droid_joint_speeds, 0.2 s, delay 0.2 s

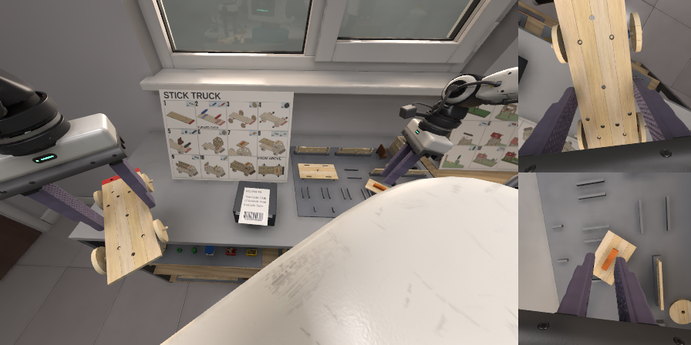R joints 31 123 -67 103 -53 61 -67, 205 -573 83, 0 19 -98, 63 -76 -15, 26. L joints 119 26 -103 104 -64 84 73, 400 78 216, -1 0 -100, 1 100 -1, 72. Torso joints 268. Base. Head -33 49. Camera 135 -43 499, 55 -36 -75, -55 -84 0

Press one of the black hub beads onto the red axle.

[-0.11, -0.10, -0.13, -0.14, -0.18, -0.28, 0.14, 0.80, 0.00, -0.01, 0.00, 0.00, 0.00, 0.00, 0.00, 0.52, 0.000, 0.000, 0.000, 0.00, 0.00, 0.00]
